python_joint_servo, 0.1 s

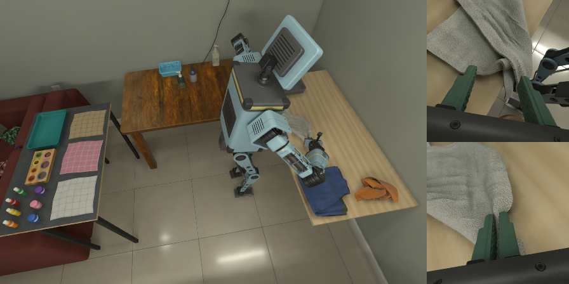R joints 62 46 -89 99 -94 17 -34, 436 -83 835, 28 76 -59, 94 -34 1, 5. L joints 14 92 -57 128 -56 12 -83, 243 291 874, 27 -67 -70, -93 -37 0, 53. Torso joints 505. Base. Camera -348 -890 2207, 5 55 -83, 99 -15 -4
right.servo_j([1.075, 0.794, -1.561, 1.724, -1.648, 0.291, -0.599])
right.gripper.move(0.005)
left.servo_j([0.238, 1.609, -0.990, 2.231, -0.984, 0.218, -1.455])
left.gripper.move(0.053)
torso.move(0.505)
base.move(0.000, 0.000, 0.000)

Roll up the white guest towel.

right.servo_j([1.075, 0.794, -1.561, 1.724, -1.646, 0.292, -0.602])
right.gripper.move(0.004)
left.servo_j([0.262, 1.639, -0.978, 2.249, -0.923, 0.253, -1.500])
left.gripper.move(0.056)
